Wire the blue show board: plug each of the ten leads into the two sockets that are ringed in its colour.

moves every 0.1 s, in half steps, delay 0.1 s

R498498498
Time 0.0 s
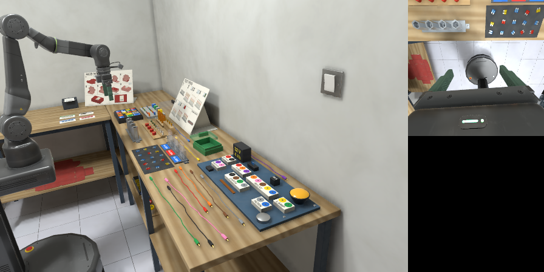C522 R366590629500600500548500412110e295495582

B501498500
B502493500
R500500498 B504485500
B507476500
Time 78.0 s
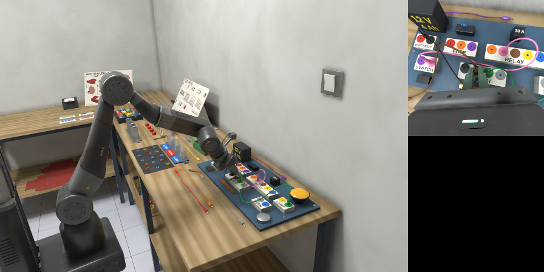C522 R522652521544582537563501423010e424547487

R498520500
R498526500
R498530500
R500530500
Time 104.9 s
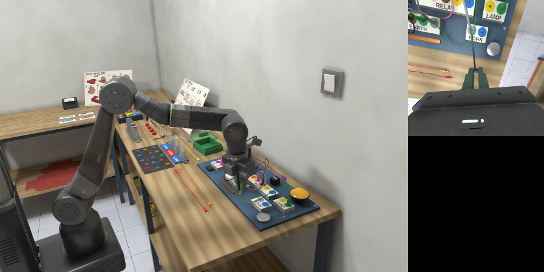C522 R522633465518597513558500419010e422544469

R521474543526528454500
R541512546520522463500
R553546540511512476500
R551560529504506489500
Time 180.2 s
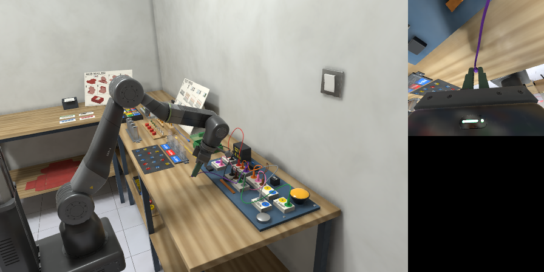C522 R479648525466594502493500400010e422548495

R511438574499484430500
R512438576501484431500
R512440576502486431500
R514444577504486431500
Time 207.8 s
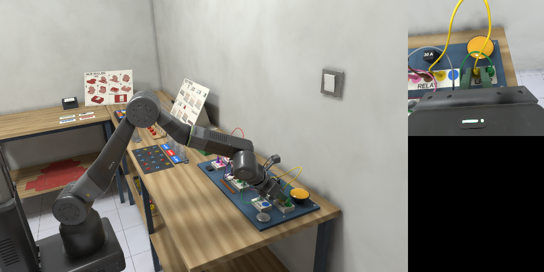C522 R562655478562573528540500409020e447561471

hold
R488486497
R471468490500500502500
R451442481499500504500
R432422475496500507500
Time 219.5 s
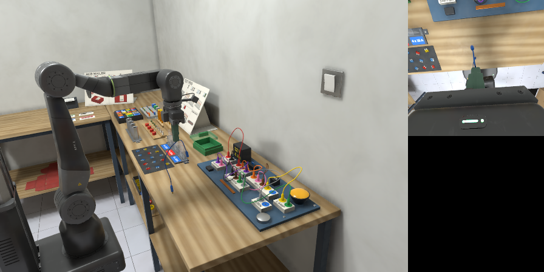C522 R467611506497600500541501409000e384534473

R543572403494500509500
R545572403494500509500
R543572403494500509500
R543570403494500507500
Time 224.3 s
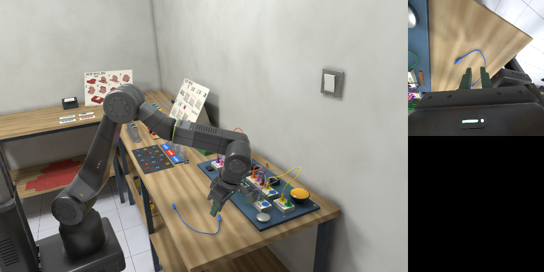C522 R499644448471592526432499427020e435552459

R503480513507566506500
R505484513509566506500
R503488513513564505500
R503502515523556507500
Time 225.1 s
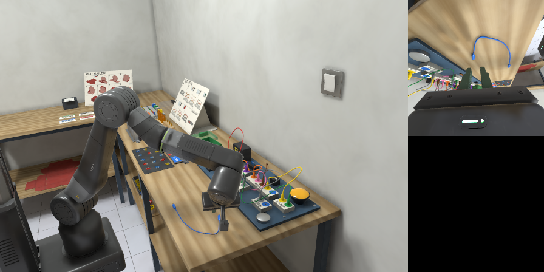C522 R502649453493572569400499490020e436554448

R499532504528502502500
R500520502516500501500
R498508502506500499500
hold
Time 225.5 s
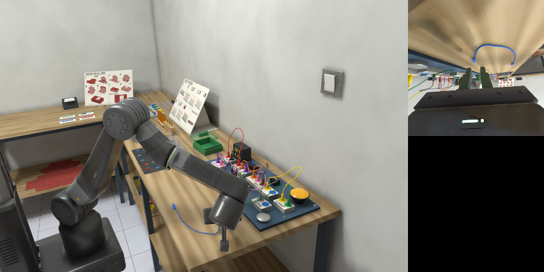C522 R502654454493562578400500491020e441559444

R498496500500500500500
hold
hold
R496514520502504500500
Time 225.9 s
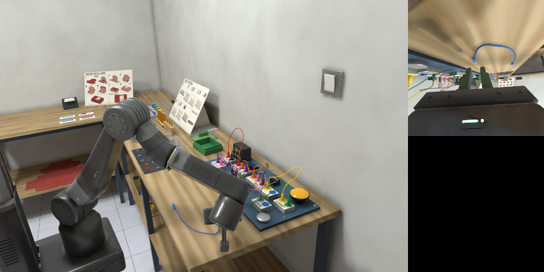C522 R502653454493562578400499491020e441559443

R496528538506508499500
R498534540506508499500
R499528535504506499500
R500524529504504501500
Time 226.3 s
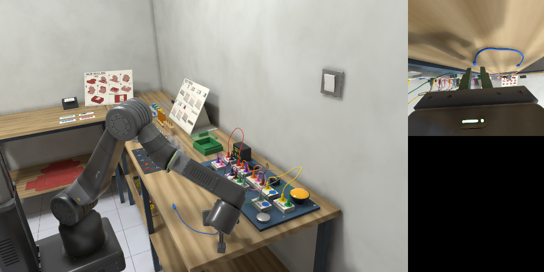C522 R502660461497559581400500496020e443560445

R499520522502504500500
R499516516
R497510512
hold
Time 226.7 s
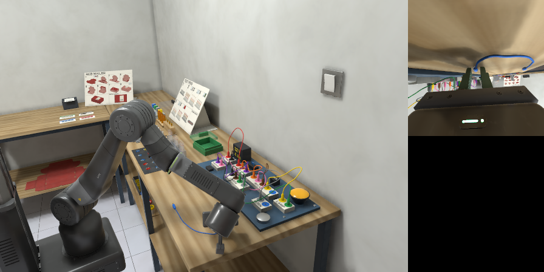C522 R502663465498558582400500498020e444561446

hold
R497502503500500500480
hold
hold
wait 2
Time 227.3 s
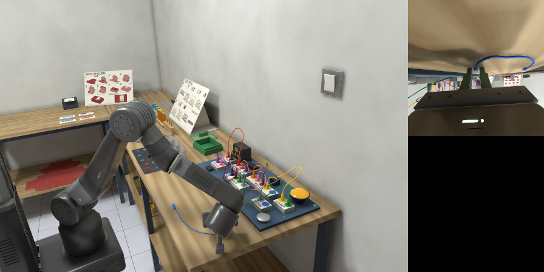C522 R502663465499558582400500498010e444561446

hold
R498492502494498501500
R500474502480496500500
R503456503464488496500
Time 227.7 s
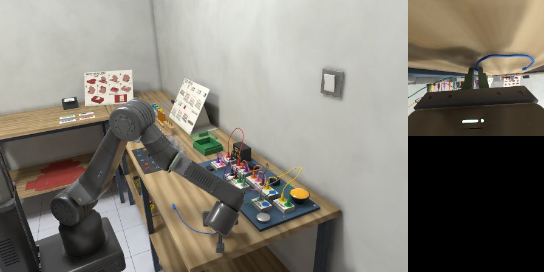C522 R502661465497563578400500497010e442559448

R510446502450476493500
R518450504448464493500
R525460505451454490500
R530470504458448487500
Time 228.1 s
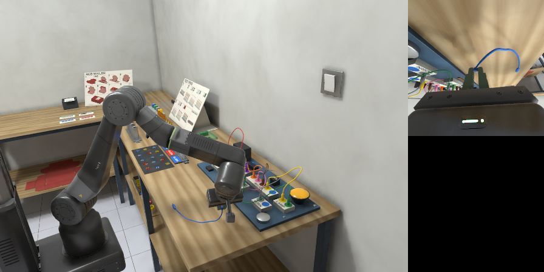C522 R506652466486586549404500473010e437553460

R530472504463446484500
R527474506465446480500
R527474506466444476500
R527474506469444473500
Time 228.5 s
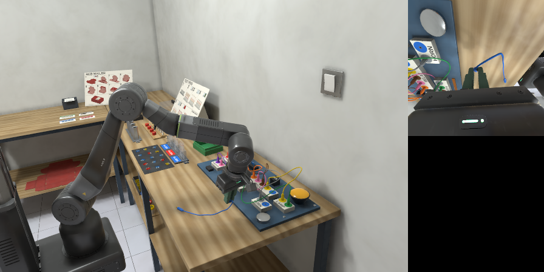C522 R512646466485597518423500437010e436553469

R527476506472446469500
R528476504476446468500
R528476504479444465500
R527476506483444464500
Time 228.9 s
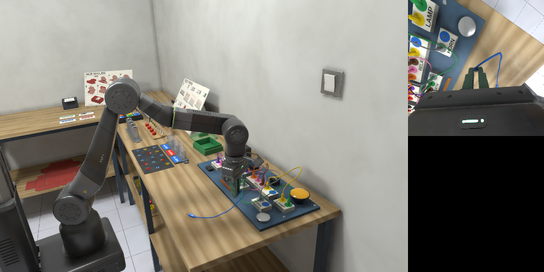C522 R519641467505600498455501411010e430549474

R527474506486446462500
R530474504490446461500
R530476504494446460500
R530482504498450461500
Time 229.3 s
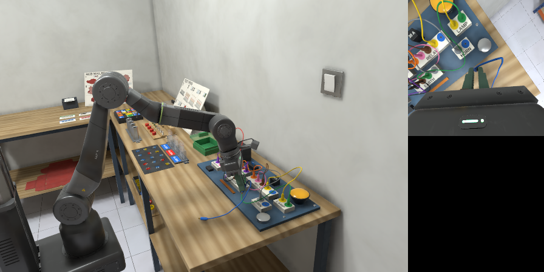C522 R526636468534594498494500400010e421544474

R531488507502454464500
R537504510504460470500
R547526512505468478500
R548542512503478486500
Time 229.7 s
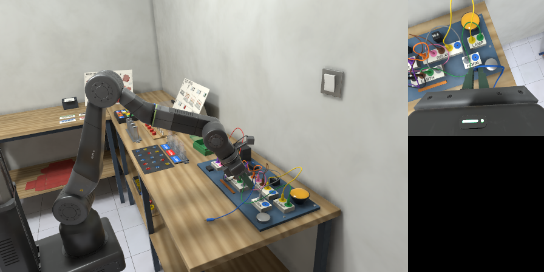C522 R534638470552584513523501403010e422544471

R543548511502490492500
R530544511501496496500
R520538510
R515528505
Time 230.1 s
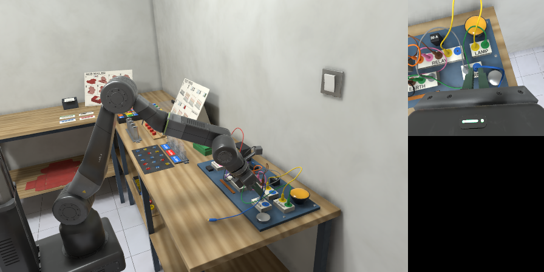C522 R542648473555582516528500404010e431550472

R509520504
R505514503
hold
hold
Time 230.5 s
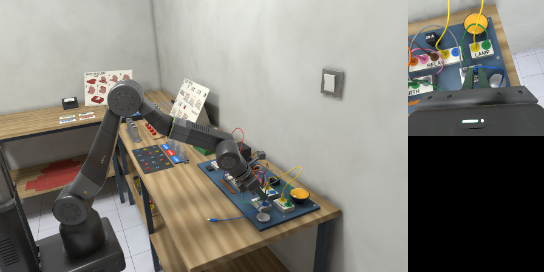C522 R544651473555582516528500404010e434551473

hold
hold
R498498500
R498502498
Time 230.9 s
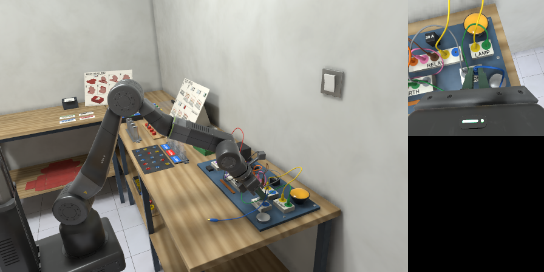C522 R544651473555582516528500404010e434551472

R501506496
R501508496
R498510500
R498514502
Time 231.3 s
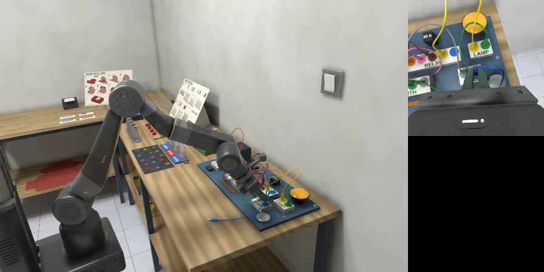C522 R544653473555582517528501404010e435552472

R498520500
R498528500
R498532500
R498530500
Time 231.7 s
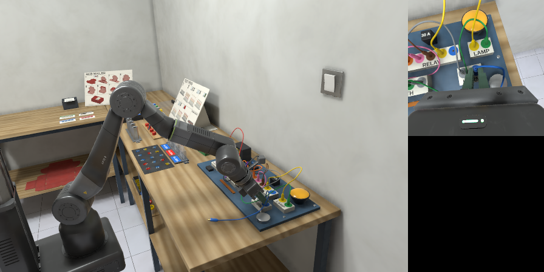C522 R544655473556581517528500404010e437553472

R496520499
R496510499
R496502499
R496500499
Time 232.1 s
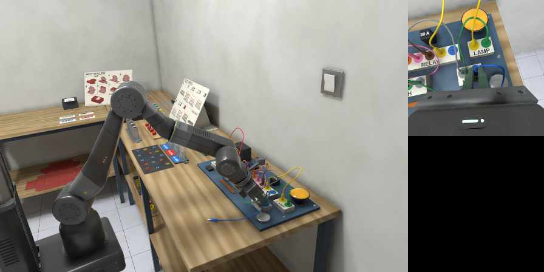C522 R544655473556581517528500404010e437553472

hold
hold
R498498500500500500500
hold
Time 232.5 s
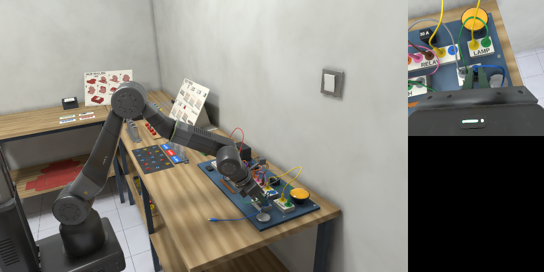C522 R544655473555582517528501404010e437553472

hold
hold
hold
hold
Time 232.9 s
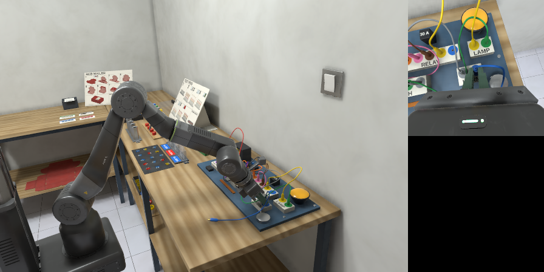C522 R544655473555582517528501404010e437553472

hold
hold
R498498500500500500510
hold
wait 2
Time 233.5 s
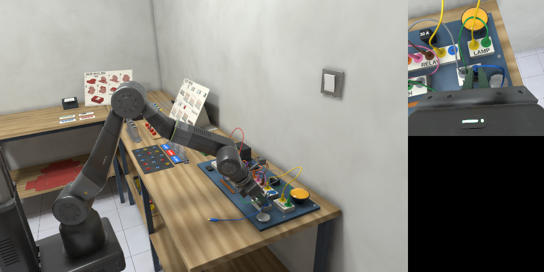C522 R544655473555582517528501404020e437553472

R494494501
R480476500498500502500
R464454494497500503500
R449428489497500505500
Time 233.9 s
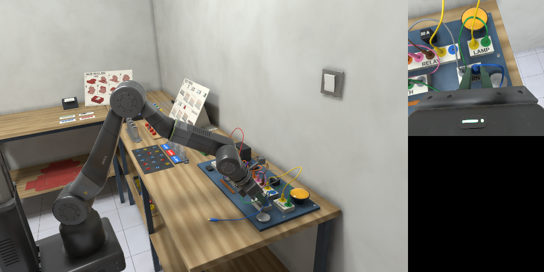C522 R542652472554582516528500404020e432550472

R438414483496500511500
R428408481493504521500
R425418478493510531500
R430448481491516543500
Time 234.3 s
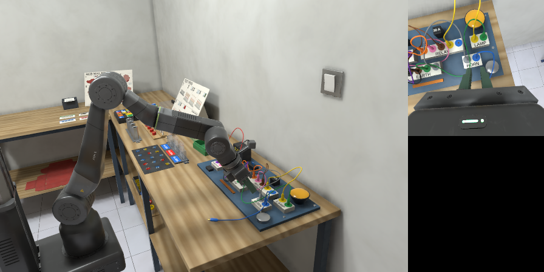C522 R528635469545588512526500404020e417542471

R438480483488522555500
R450508485489528559500
R454522486494530558500
R458530487498528559500
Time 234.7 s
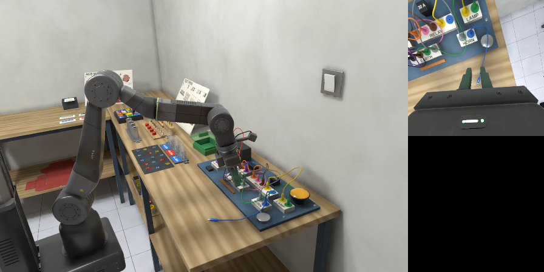C522 R516632465510599501509500400020e424546472

R460534487500526559500
R464546488502522558500
R467554491502518556500
R473558494504512548500
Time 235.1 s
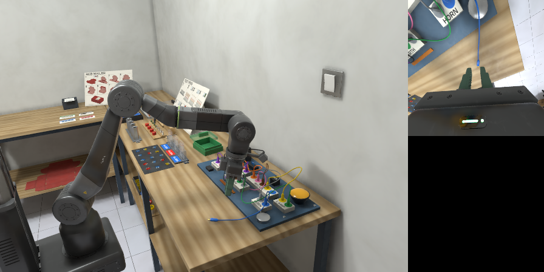C522 R508640462469595503491501400020e442557471

R480556496504506540500
R486546497504502529500
R490532498504502521500
R492516498
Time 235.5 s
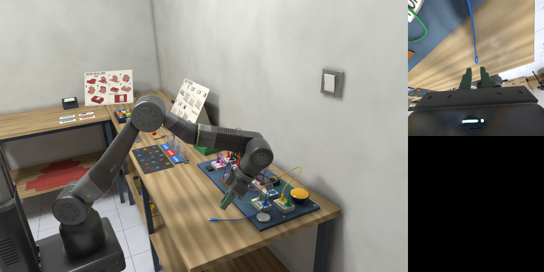C522 R505651461445583508487500401020e453567470

R496504499500500502500
hold
hold
hold
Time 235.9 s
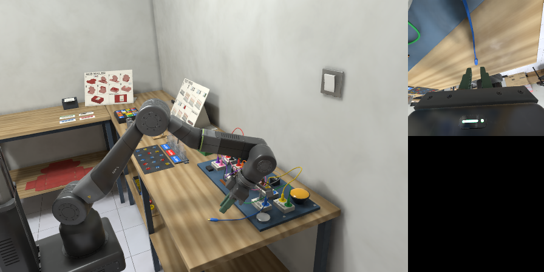C522 R505652461443582508487500401020e454568470

R496502501500500502500
R485516503502504511500
R474532505503508517500
R471536504502510519500
R472532504503508515500
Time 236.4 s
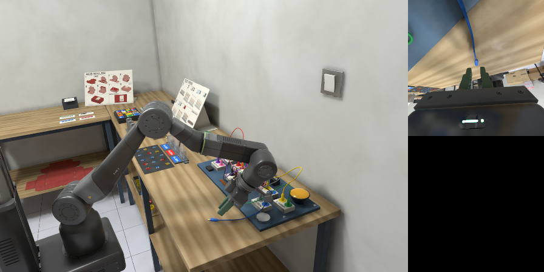C522 R501657462436576511483500401020e457571469

R479528504502504511500
R483522504501502506500
R487516503501502504500
R489510502
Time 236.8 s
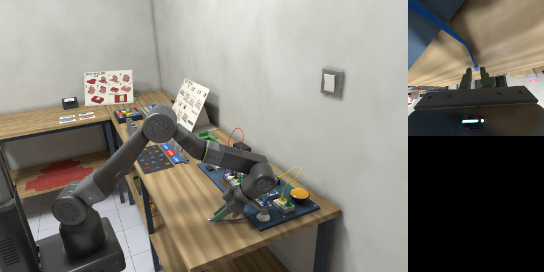C522 R498663462431571514480500402020e459574469

R494506501
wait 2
R498498502
R498496500500498500500
R498498500
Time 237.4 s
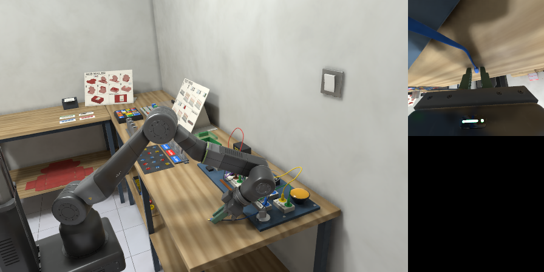C522 R497664462431571514480500402020e459574469

R498502502
hold
R498502502
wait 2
R498496502500498500500
R498494502500496500500
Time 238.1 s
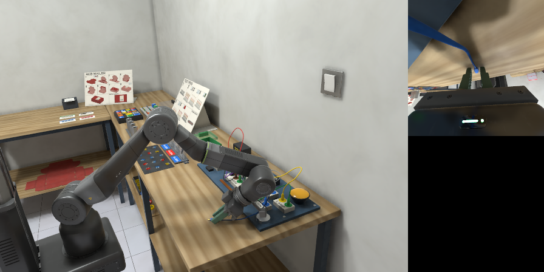C522 R497664462430570514481500402020e460574469

R498494502498494498500
R498500500
R498504500500498500500
R498504500500498500500
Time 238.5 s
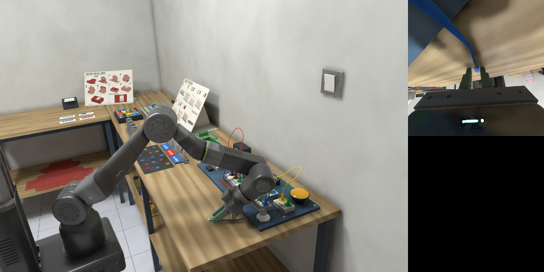C522 R497664462430571511483500401020e459574470

R498502500
hold
hold
R498502500500500500480
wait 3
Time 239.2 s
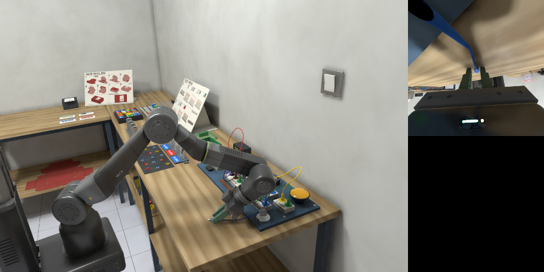C522 R497664462430571511484500401020e460574470

hold
R496502499
R498492502498500491500
R501476506496500479500
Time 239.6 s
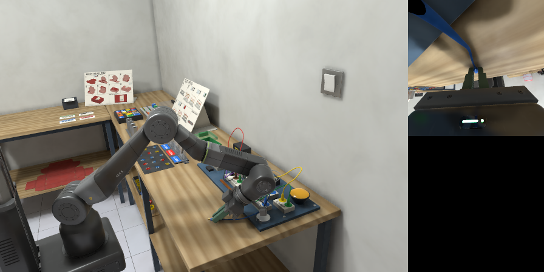C522 R497664462430571511484500401010e459573470

R507456514494500462500
R522442523493498447500
R536438532491498437500
R550444541489498434500
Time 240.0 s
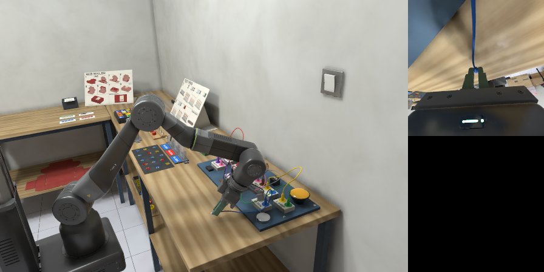C522 R501654466455589507485500401010e442557473

R559450549489498434500
R564452555492498433500
R566452555492498433500
R568454555492496433500
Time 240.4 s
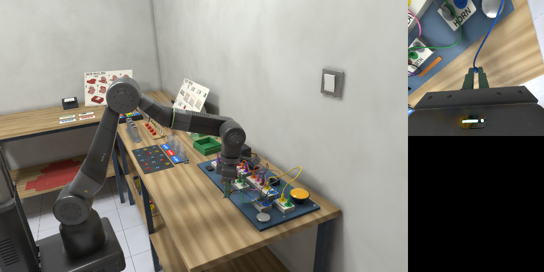C522 R514644476502600500486500401010e426547478

R570458556492496433500
R570460554491498435500
R576472547493498439500
R584492538495498448500
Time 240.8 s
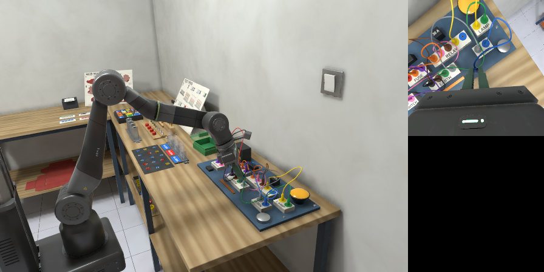C522 R529635488547588494488499401010e419544482

R580518527498498463500
R570538515498498479500
R559546502498498489500
R546548496
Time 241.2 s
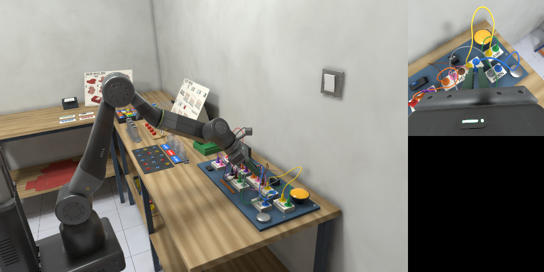C522 R545640493566575493490500401010e430550485

R534542495500500498500
R528534496
R519528496
R513520497
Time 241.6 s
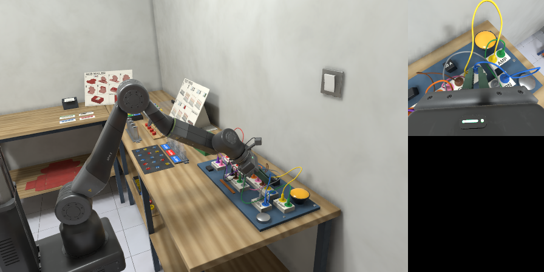C522 R553648492567574493490500400010e438556486

R506512499
R502504500
hold
hold
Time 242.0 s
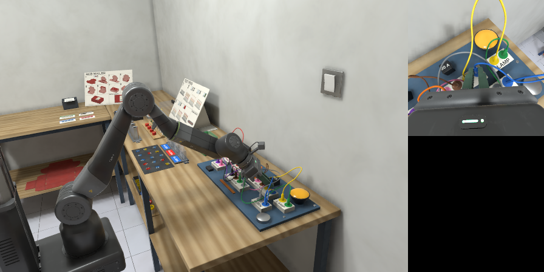C522 R554651492567574493490500401010e439557486

R498498500
hold
hold
R498498498
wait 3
R500502500
